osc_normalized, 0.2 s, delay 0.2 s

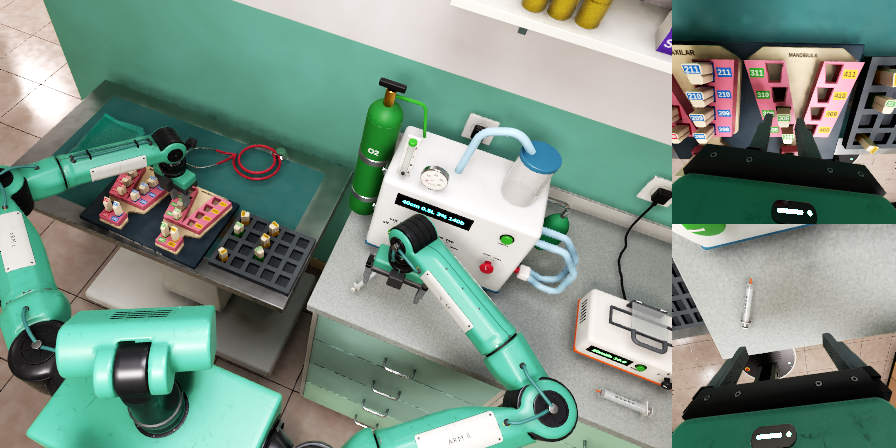R 512 -264 257, 0 0 -100, 0 -100 0, 110. L 631 375 88, -2 -1 -100, -19 -98 2, 33. Camera -79 -243 1248, 57 13 -81, 36 -93 11

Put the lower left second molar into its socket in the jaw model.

[0.000, 0.000, 0.000, 0.000, 0.000, 0.000, -1.00, -0.038, -0.256, -0.001, 0.001, 0.001, 0.245, 0.39]
